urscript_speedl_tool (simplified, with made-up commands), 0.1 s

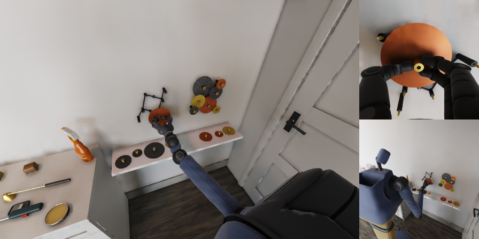R -151 610 804, -41 -4 91, -91 -1 -41, 12, tips 0 -23 158, 15 14 161, -15 10 160. Base. Head -30 38. Camera 886, 0 61 79, 100 0 0

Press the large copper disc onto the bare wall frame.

speedl(in_tool([-0.007, 0.010, 0.019, 0.00, 0.00, 0.00]), a=5)
rq_move(255)
set_thumb([0.000, 0.000, 0.000])
set_index([0.000, 0.000, 0.000])
set_middle([0.000, 0.000, 0.000])
set_base([0.000, 0.000, 0.00])
set_head([0.00, 0.00])
